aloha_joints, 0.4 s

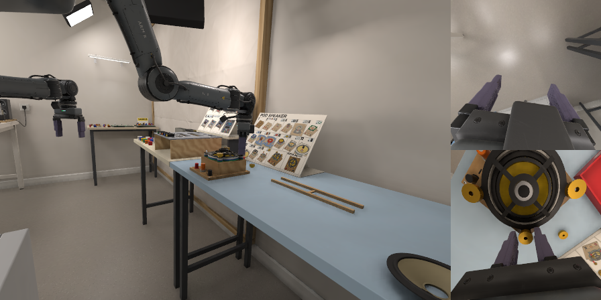R joints 10 11 49 76 0 -92 42, 353 -611 898, 1 1 -100, 100 -3 1, 33. L joints 0 0 -11 99 3 -99 7, 428 180 927, 0 0 -100, 0 -100 0, 94. Torso joints 606. Camera -510 -545 1055, 98 0 -18, 1 -100 4
[0.004, 0.009, -0.189, 1.725, 0.061, -1.727, 0.129, 1.00, 0.182, 0.197, 0.858, 1.325, -0.001, -1.598, 0.725, 0.35, 0.606]

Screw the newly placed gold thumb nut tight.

[0.004, 0.008, -0.190, 1.723, 0.061, -1.725, 0.130, 1.00, 0.188, 0.228, 0.949, 1.290, -0.527, -1.588, 0.297, 0.35, 0.607]
